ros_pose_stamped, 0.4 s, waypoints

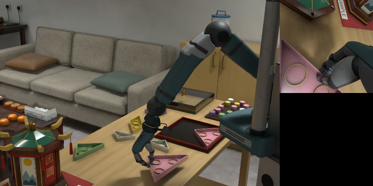R 188 489 62, -11 -35 -93, 27 89 -37, 0, tips 15 38 124, 21 53 125, 5 53 125. Base. Camera -998 1151 834, 84 -44 -33, -46 -89 1
pose: {position: {x: 0.1875, y: 0.4887, z: 0.0619}, orientation: {x: -0.145, y: -0.971, z: 0.186, w: 0.029}}
gripper: {position: 0.0000}
thumb: {thumb_x: 0.0153, thumb_y: 0.0384, thumb_z: 0.1239}
index: {index_x: 0.0213, index_y: 0.0526, index_z: 0.1247}
middle: {middle_x: 0.0047, middle_y: 0.0534, middle_z: 0.1254}
base: {forward: 0.0000, left: 0.0000, turn_left: 0.000}

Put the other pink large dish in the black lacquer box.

pose: {position: {x: 0.2595, y: 0.4876, z: 0.1040}, orientation: {x: -0.233, y: -0.953, z: 0.186, w: 0.054}}
gripper: {position: 0.0002}
thumb: {thumb_x: 0.0171, thumb_y: 0.0563, thumb_z: 0.1170}
index: {index_x: 0.0204, index_y: 0.0429, index_z: 0.1205}
middle: {middle_x: 0.0049, middle_y: 0.0472, middle_z: 0.1224}
